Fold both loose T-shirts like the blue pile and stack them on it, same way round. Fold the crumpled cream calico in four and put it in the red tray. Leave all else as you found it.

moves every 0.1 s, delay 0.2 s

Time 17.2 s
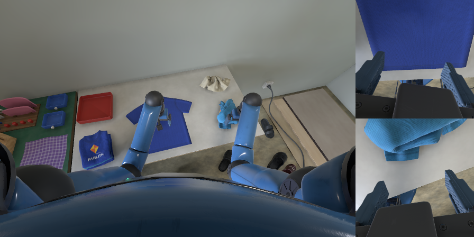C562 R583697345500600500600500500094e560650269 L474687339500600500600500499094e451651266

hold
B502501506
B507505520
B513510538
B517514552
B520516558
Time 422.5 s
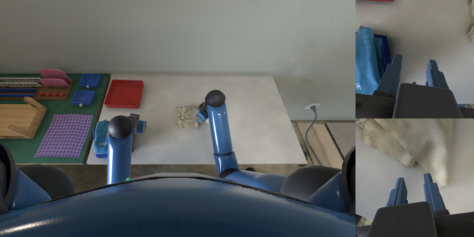C562 R535680343496599514571493570030e550652261 L453661326500588547598509483041e442652233

R523502492502485494500
R522504492503485493500
R522505492503484493500
R521505493503485494500
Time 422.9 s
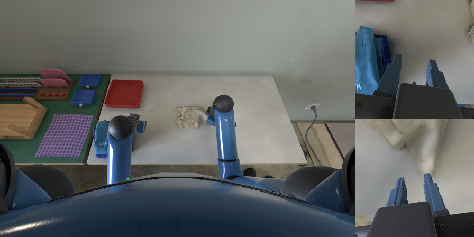C562 R545681339501598517551484584030e552653255 L453661326500588547598509483041e443652233

R516505494502488495500
R511504495502491496500
R505502498501495498500
R501501499
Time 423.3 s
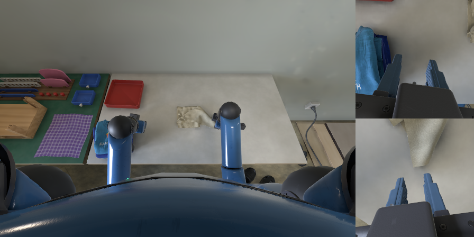C562 R554683336506597522530477593030e552653248 L453661327500588547598509483041e443652233

R500500500
hold
L501500500500501500497
L506501501500504501497
L511502502499507502500
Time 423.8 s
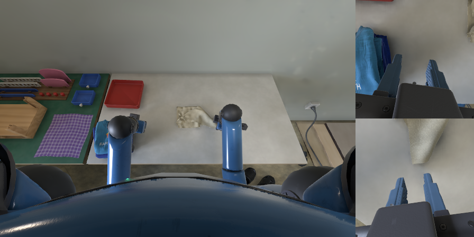C562 R555684335506597523525476594030e553653246 L453661326500588547598509483041e443652233

L518504504499512504500
L523506506499516505500
L525507507499517505500
L526507506499517504500
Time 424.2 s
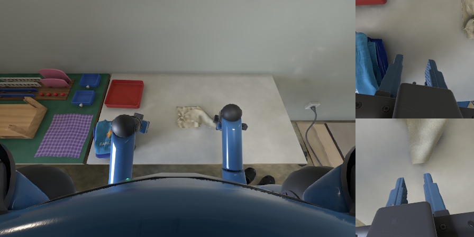C562 R555684336506597523526476594030e553653246 L458662328502589546595512472038e442653235

L526508506499517504500
L525508507499517505497
L525508507498517505500
L525508506498517505500
